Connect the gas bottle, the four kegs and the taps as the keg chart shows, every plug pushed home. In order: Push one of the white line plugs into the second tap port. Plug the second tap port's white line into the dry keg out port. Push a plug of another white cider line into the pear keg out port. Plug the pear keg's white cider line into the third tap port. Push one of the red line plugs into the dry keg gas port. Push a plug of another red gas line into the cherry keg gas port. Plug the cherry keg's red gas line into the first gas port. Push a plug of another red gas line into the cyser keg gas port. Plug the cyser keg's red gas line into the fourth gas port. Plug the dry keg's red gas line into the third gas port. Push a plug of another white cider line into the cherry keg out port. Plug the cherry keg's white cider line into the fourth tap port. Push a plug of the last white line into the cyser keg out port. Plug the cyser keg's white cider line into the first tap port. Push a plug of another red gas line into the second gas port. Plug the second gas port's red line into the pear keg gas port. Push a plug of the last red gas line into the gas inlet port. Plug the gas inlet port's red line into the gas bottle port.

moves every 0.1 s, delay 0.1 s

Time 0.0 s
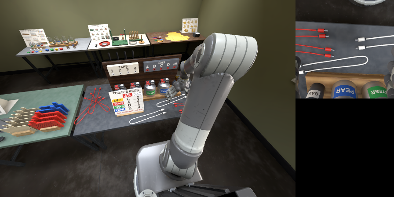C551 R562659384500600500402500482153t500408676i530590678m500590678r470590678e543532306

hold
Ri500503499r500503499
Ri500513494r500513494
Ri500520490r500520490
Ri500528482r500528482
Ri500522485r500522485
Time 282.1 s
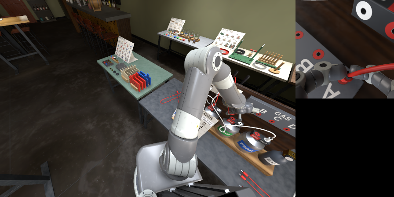C551 R679656343579561509444563554003t500491655i530605672m500517657r470605672e549550331

Ri500497501
R507501508i500496502r500498501
R505501506
R501500503i500496502
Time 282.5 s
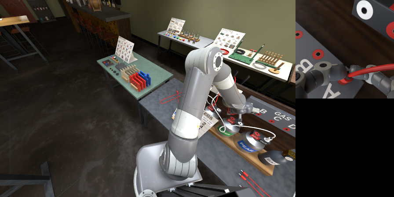C551 R679656344579561510444563554003t500491655i530599674m500517657r470600675e550550331

R500500502
hold
R500501502
hold
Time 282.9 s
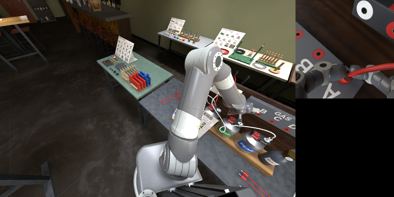C551 R679656343579561510444563554003t500491656i530596676m500517658r470599675e549550330

hold
R498501500
R497501499m500481490r500499500
R497501499t500506496i500507496m500486493r500506496
Rt500494501i500516491m500498499r500515491
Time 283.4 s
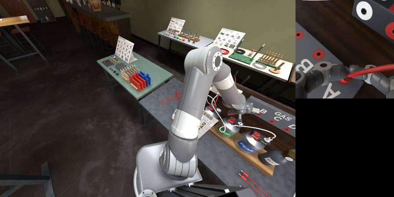C551 R678656343579561509445563554000t500492655i530595677m500515657r470599675e548550330

Rt500485504i500525484m500505503r500516490
Rt500484505i500524484m500507503r500516489
Rt500485504i500524481m500506502r500513490
Rt500494501i500519483r500510492
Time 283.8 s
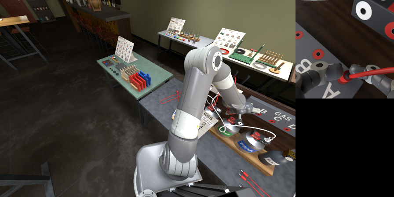C551 R678656343579561510444563554013t500483657i530613666m500519660r470614665e548550330

Rt500499500i500514486
Ri500510490
R494502499t500501500r500501499
R492502499i500508492m500499500
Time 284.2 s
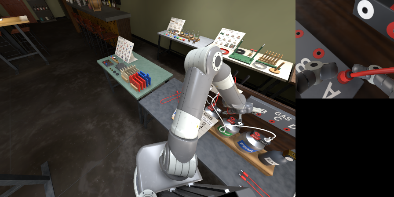C551 R678655343579561510444564553022t500477658i530627655m500522660r470624658e548550330

R492503499i500506493
R492503499t500504500i500501498m500499500
R492503498i500498501
Rt500504500i500499501
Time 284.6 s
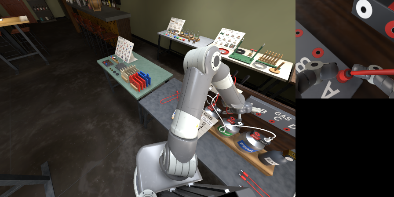C551 R677655343579560510444564553021t500478658i530626656m500522661r470624657e547550330

R491503498t500504500
hold
Rt500503500m500500499
Rt500503500
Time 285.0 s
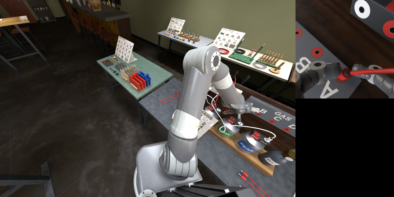C551 R677656344579560510444564553016t500483658i530620661m500522661r470625657e547550330

Rt500503500
Rt500503500
Rt500498500
Rt500501498i500503498m500493497r500498502
Rt500506495i500497502m500485493r500495504
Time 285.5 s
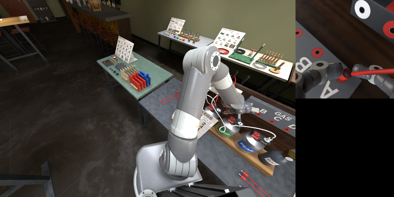C551 R677656343579560510444564553014t500485658i530620661m500522660r470624657e547550330

R494502498t500512492i500493505m500478488r500493506
Rt500512492i500493505m500479488r500493506
Rt500512493i500492505m500480489r500492506
R496501500i500492505r500492506
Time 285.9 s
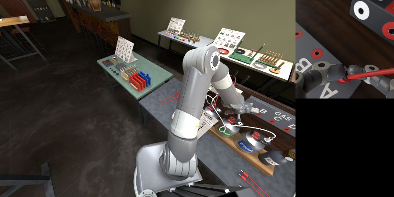C551 R677656343579561510444564553001t500489655i530609669m500514657r470618663e547550331

R499501501t500510496i500494503m500484491r500492506
R501501503t500509497i500496502m500485491r500492505
R503500504i500497501m500484491
R505501505t500509497i500497501r500497502
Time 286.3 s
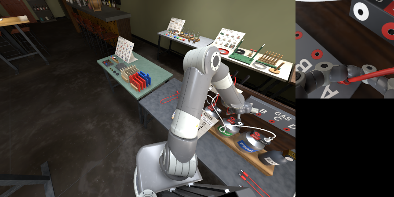C551 R677656343579561509445563554000t500493653i530599675m500511656r470607670e548550331

R506501507i500497501m500483491r500496502
R508501508i500498501r500495502
R509501509r500497501
R510501510r500496502
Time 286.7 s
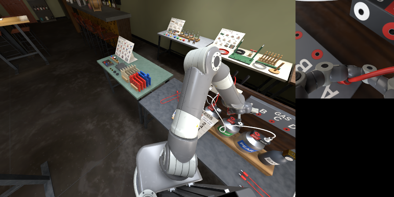C551 R678656344579561510444563554000t500494653i530594677m500511656r470601673e549550331

R512501511r500494503
hold
hold
R507500508r500498501
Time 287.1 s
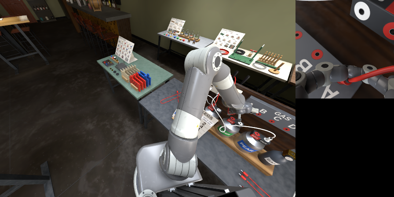C551 R679656344579561510444563554000t500494652i530594677m500512656r470596676e550550331

R503500504
R503500504
hold
R503501504
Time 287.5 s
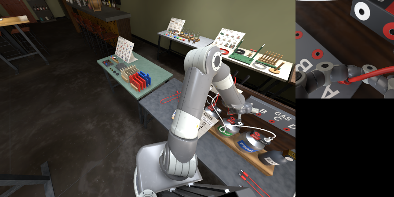C551 R678656343579561510444563554000t500494653i530594677m500512657r470595677e549550331

hold
R503501503
R502502500499497498500
R501503496499497497500i500501499
R500503494t500502499i500509495m500488494r500508496
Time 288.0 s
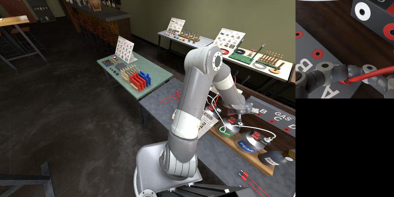C551 R678656343579560511444564553000t500494654i530593677m500512657r470595677e548549330

R498503494t500491503i500517491m500500499r500520488
R497503493t500484504i500529482m500508503r500520488
Rt500484504i500526482m500510503r500518488
Ri500522482m500509502r500519485
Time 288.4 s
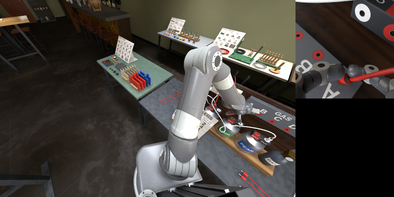C551 R677656342579561510444563554013t500483657i530619662m500518659r470615665e548549330

R499502494i500512488m500506501r500516485
Ri500512488m500502500r500513488
Ri500510490m500499500r500507492
R499501497499497498500m500498500
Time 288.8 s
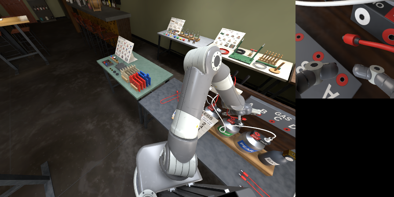C551 R677656341579560510444564553023t500477658i530628654m500523660r470629653e548549330

Ri500502497m500498500r500499501
Ri500498502r500499502
Ri500496504r500498502
Ri500498502r500496504
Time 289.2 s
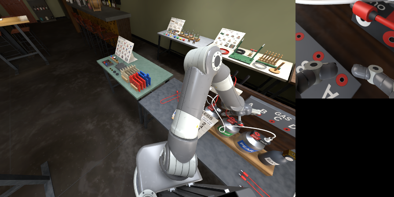C551 R676656341580560511444565551022t500477658i530630652m500521660r470630652e548549330

Ri500496503
Ri500496503
R498495497i500497503
R495486494i500498502
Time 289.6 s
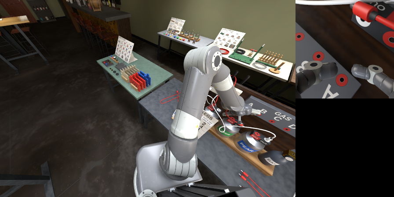C551 R676656340580560511444565552022t500477658i530625656m500521660r470623658e548549330

R493480491i500498502
R492478492i500499501
R492477491i500500501
R491476488
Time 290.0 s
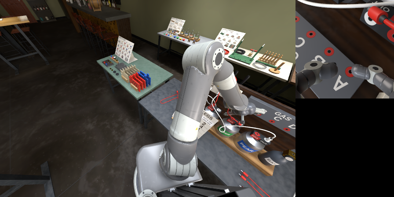C551 R673648337580559512444565551022t500477658i530624657m500521660r470623658e544544324

R490476486
R490476486
R490476487
R490476487i500500499
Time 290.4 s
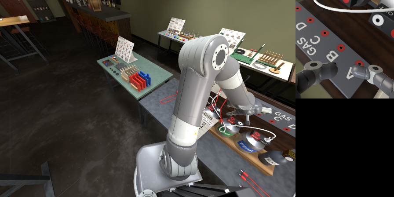C551 R669637331580559512444565551022t500477658i530624658m500521660r470623658e537536315

R490479485500501501500
R490486482500502502500i500501499
R490491480499503504500i500505496
R490493479499504504500i500505496
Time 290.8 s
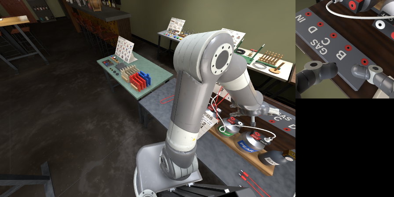C551 R664629324578561511443564552022t500477658i530621661m500521660r470623658e530531304

R490493479499504504500i500503497
R490493479499503504500
R490492479500503505500i500501499
R490492479500504505500i500503497e490495485
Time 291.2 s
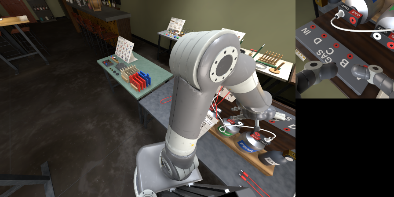C551 R659626314574566506441561554022t500477658i530622659m500521660r470623658e526528296

R491496478499504505500
R493503477499504505500i500503497
R496507476500504505500
R496507475500504506500
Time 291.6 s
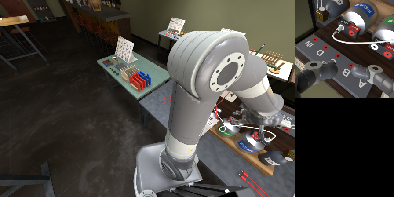C551 R655626304569572502440556557022t500477658i530623659m500521660r470623658e523526289

R495507475500505506500
R494508476500505506500
R495508476500504506500
R495508475500504505500
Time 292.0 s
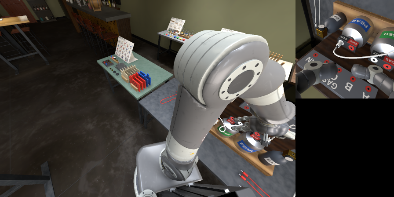C551 R653630292562579498439550561022t500477658i530622659m500521660r470623658e526525283

R496506481500503504500
R498502492499502502500
R500500499499501501500
R500500500
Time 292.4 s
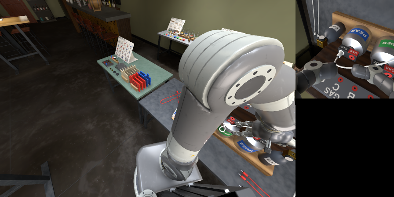C551 R651632287559581496439548563022t500477658i530622659m500521660r470623658e527524282

hold
R497500505t500497500m500504500
R491500516
R489504530504502503500m500503500
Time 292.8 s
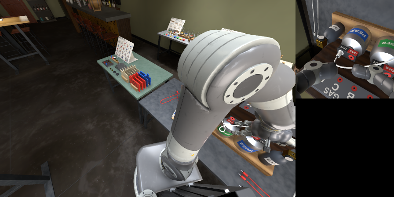C551 R650632290558581496439548563026t500475658i530622659m500524660r470623658e525525284

R490510542512504509500
R489512537517506514500e520496482
R481508521519508518500e515497483
R468499512516509519500e497499495
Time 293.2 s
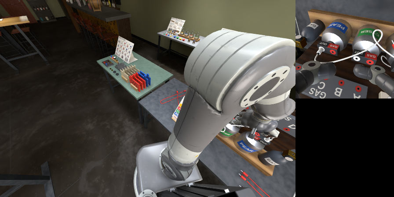C551 R644636304546589507439526575028t500474658i530622659m500525660r470623658e529524281

R457487511510509517500e473504516
R455480519505509512500e459509527
R459477532503508507500e457511526
R465480538502506504500e462512522
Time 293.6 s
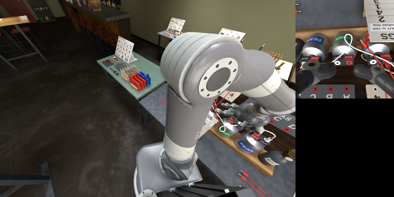C551 R625629314529595515449502586028t500474658i530622659m500525660r470623658e514527289

R470484539502503503500e468512517
R475489534501501502500
R480494525
R488498515
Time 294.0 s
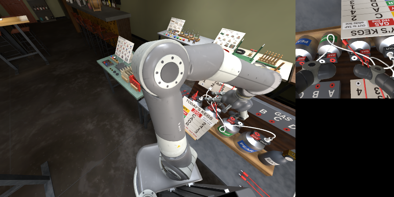C551 R614624327527595515451500587028t500474658i530622659m500525660r470623658e504531295

R495500506
hold
hold
hold
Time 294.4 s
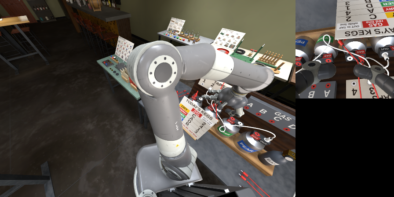C551 R612624330527595515451500587028t500474658i530622659m500525660r470623658e501533296

R504493502t500492500m500507500
R510488506t500489501m500511501
R519495511501500500500
R527506516m500506501
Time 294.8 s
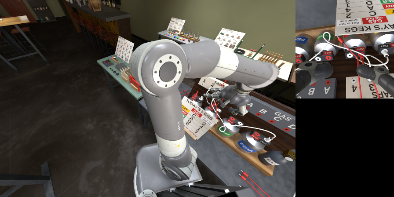C551 R617621333527595516451499587045t500465659i530622659m500533661r470623658e506531296

R528511517501500500500t500497501
R524510517502500500500
R519509516502499499500
R518507517502498499500e523500506
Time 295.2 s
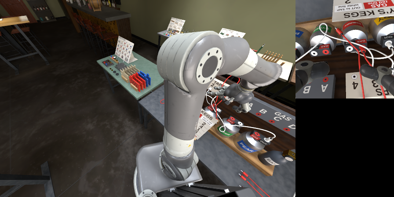C551 R627626340526595517451498587050t500462660i530622659m500535661r470623658e522528295

R518507520502496499500e518504516
R518506523501494499500
R519503529501492498500
R521500534502489498500
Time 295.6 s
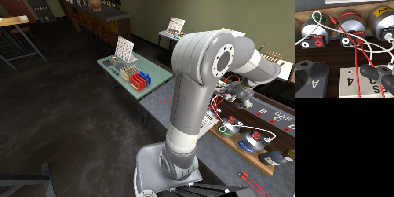C551 R634628348525595520445497584050t500462660i530622659m500535661r470623658e528530301

R521499536503488498500
R519500535504489498500e519511519
R514507525
R508512514502498499500
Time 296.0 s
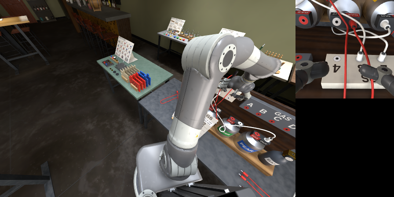C551 R643628363524593527433496574050t500462660i530622659m500535661r470623658e537534310

R503509505
R501503501
hold
hold
